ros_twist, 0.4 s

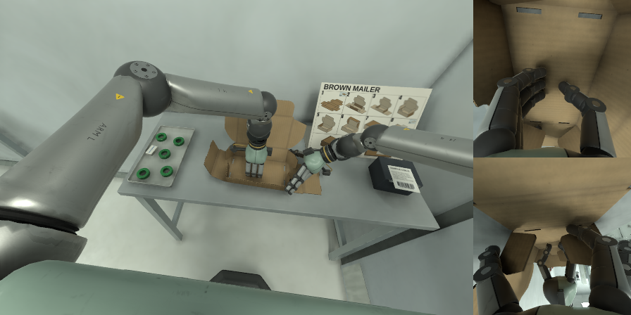R 554 -141 34, 0 70 -71, -100 4 4, 126, tips 0 -93 134, 23 31 147, 0 104 128, -23 104 128. L 554 -16 21, 0 -2 -100, 100 -7 0, 20, tips 0 20 145, 23 -17 147, 0 -18 147, -23 -18 146. Base. Camera 126 7 620, 62 7 -78, 12 -99 0

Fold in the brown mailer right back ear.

right_twist: {linear: {x: 0.000, y: 0.012, z: -0.011}, angular: {x: 0.00, y: 0.00, z: 0.00}}
right_gripper: {position: 0.126}
right_thumb: {thumb_x: 0.000, thumb_y: 0.017, thumb_z: 0.010}
right_index: {index_x: 0.000, index_y: 0.000, index_z: 0.000}
right_middle: {middle_x: 0.000, middle_y: 0.000, middle_z: 0.000}
right_ring: {ring_x: 0.000, ring_y: -0.006, ring_z: 0.007}
left_twist: {linear: {x: 0.000, y: 0.000, z: 0.000}, angular: {x: 0.00, y: 0.00, z: 0.00}}
left_gripper: {position: 0.029}
left_thumb: {thumb_x: 0.000, thumb_y: 0.000, thumb_z: 0.000}
left_index: {index_x: 0.000, index_y: 0.000, index_z: 0.000}
left_middle: {middle_x: 0.000, middle_y: 0.000, middle_z: 0.000}
left_ring: {ring_x: 0.000, ring_y: 0.000, ring_z: 0.000}
cmd_vel: {linear: {x: 0.000, y: 0.000}, angular: {z: 0.000}}
